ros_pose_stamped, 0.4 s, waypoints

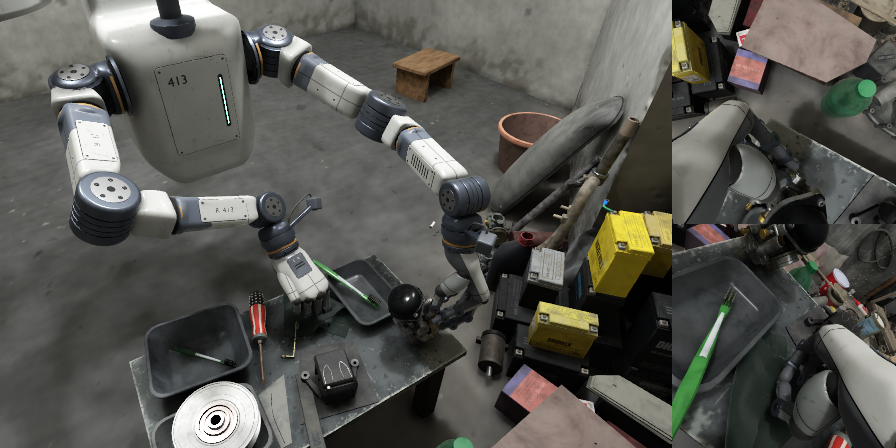R 416 40 242, 0 0 -100, 99 14 0, 0, tips 17 38 106, 19 52 108, 7 44 68, -10 41 61, -21 40 55. L 608 181 308, -10 -62 -78, -55 -61 56, 3, tips 9 -34 123, 20 -39 121, 6 -65 128, -12 -57 122, -27 -48 108. Camera 901 -217 916, -64 42 -64, 56 83 -2
right_pose: {position: {x: 0.4161, y: 0.0404, z: 0.2417}, orientation: {x: 0.655, y: 0.756, z: 0.000, w: 0.003}}
right_gripper: {position: 0.0000}
right_thumb: {thumb_x: 0.0174, thumb_y: 0.0380, thumb_z: 0.1060}
right_index: {index_x: 0.0191, index_y: 0.0515, index_z: 0.1080}
right_middle: {middle_x: 0.0066, middle_y: 0.0435, middle_z: 0.0684}
right_ring: {ring_x: -0.0096, ring_y: 0.0410, ring_z: 0.0612}
right_little: {little_x: -0.0209, little_y: 0.0402, little_z: 0.0554}
left_pose: {position: {x: 0.6084, y: 0.1810, z: 0.3081}, orientation: {x: 0.897, y: -0.290, z: 0.052, w: 0.330}}
left_gripper: {position: 0.0032}
left_thumb: {thumb_x: 0.0090, thumb_y: -0.0341, thumb_z: 0.1230}
left_index: {index_x: 0.0201, index_y: -0.0395, index_z: 0.1214}
left_middle: {middle_x: 0.0059, middle_y: -0.0652, middle_z: 0.1281}
left_ring: {ring_x: -0.0124, ring_y: -0.0567, ring_z: 0.1216}
left_little: {little_x: -0.0270, little_y: -0.0481, little_z: 0.1084}

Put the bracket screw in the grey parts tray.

right_pose: {position: {x: 0.4128, y: 0.0303, z: 0.2653}, orientation: {x: 0.655, y: 0.756, z: 0.000, w: 0.003}}
right_thumb: {thumb_x: 0.0176, thumb_y: 0.0394, thumb_z: 0.1065}
right_index: {index_x: 0.0189, index_y: 0.0504, index_z: 0.1081}
right_middle: {middle_x: 0.0065, middle_y: 0.0435, middle_z: 0.0682}
right_ring: {ring_x: -0.0097, ring_y: 0.0411, ring_z: 0.0610}
right_little: {little_x: -0.0205, little_y: 0.0402, little_z: 0.0554}
left_pose: {position: {x: 0.6080, y: 0.1812, z: 0.3096}, orientation: {x: 0.897, y: -0.289, z: 0.050, w: 0.332}}
left_gripper: {position: 0.0000}
left_thumb: {thumb_x: 0.0280, thumb_y: -0.0614, thumb_z: 0.1112}
left_index: {index_x: 0.0187, index_y: -0.0319, index_z: 0.1171}
left_middle: {middle_x: 0.0051, middle_y: -0.0422, middle_z: 0.1170}
left_ring: {ring_x: -0.0134, ring_y: -0.0567, ring_z: 0.1217}
left_little: {little_x: -0.0268, little_y: -0.0480, little_z: 0.1084}
